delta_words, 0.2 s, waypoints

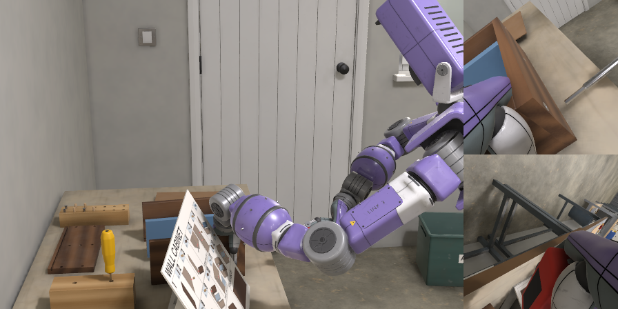R 191 709 1540, -95 24 -20, 28 40 -87, 34, tips 0 21 122, 24 66 124, 6 74 126, -14 66 122. L -7 754 1497, 4 100 -8, 16 -9 -98, 45, tips 15 -15 124, 21 -77 125, 4 -72 125, -12 -72 122. Base. Camera 791, 0 29 96, 100 1 0

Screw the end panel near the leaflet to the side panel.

R right 19 up 2 away 9 tipaway 1 cw 1 tipleft 1 close 15t511549478i496475489m498482494r502493498 L right 1 up 21 away 1 tipaway 1 cw 1 open 11t501506500i500495500m500495500r500495500 B500500500
